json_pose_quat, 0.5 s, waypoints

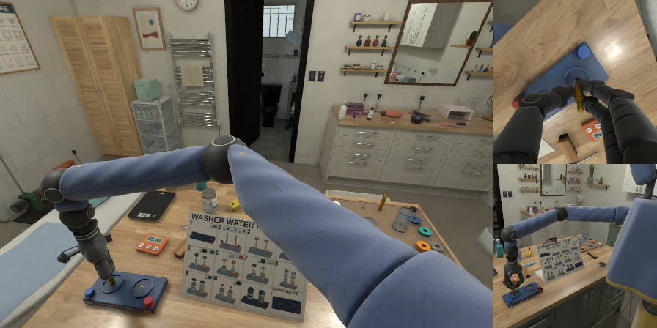R 711 312 104, 0 1 -100, 89 45 0, 0, tips 0 -11 176, 15 14 177, -15 9 177. Base. Camera 146 -23 803, 83 -22 -51, -25 -97 0
{"arm": {"position": [0.711, 0.312, 0.104], "rotation": [0.001, -0.525, -0.851, -0.003], "gripper": 0.000, "thumb": [0.000, -0.011, 0.176], "index": [0.015, 0.014, 0.177], "middle": [-0.015, 0.009, 0.177]}, "base": [0.000, 0.000, 0.000]}

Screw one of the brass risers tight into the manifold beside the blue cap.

{"arm": {"position": [0.711, 0.314, 0.104], "rotation": [0.002, -0.636, -0.772, -0.002], "thumb": [0.000, -0.005, 0.174], "index": [0.015, 0.009, 0.176], "middle": [-0.015, 0.005, 0.176]}}
